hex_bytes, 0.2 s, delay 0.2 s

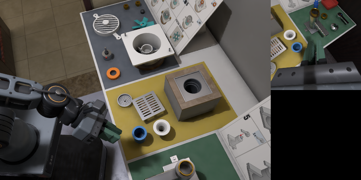R -90 606 205, 78 53 -32, -19 -29 -94, 8. Camera 816, -4 87 50, 100 5 0

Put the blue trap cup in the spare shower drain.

7A97538B69A77BD76CE7E
